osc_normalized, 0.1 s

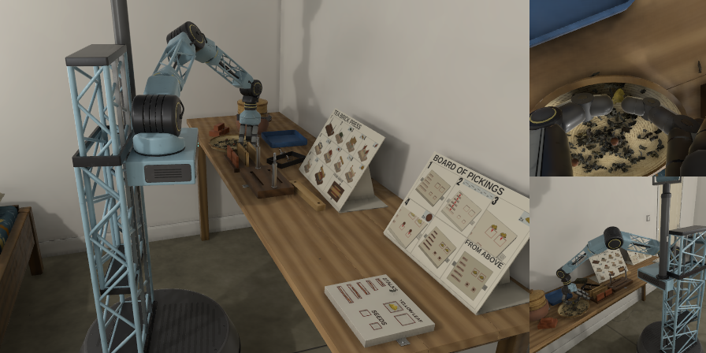R 399 714 789, -3 -11 -99, -19 -97 11, 10, tips 0 -18 157, 30 124 157, 0 15 160, -30 121 161. Base. Camera 249 -1472 1520, 9 92 -38, 100 -10 1

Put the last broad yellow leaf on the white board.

[0.000, 0.000, 0.000, 0.000, 0.000, 0.000, 0.88, 0.000, -0.024, -0.005, 0.000, 0.000, 0.000, 0.000, 0.005, -0.006, 0.000, 0.000, 0.000, 0.000, 0.000, 0.000]
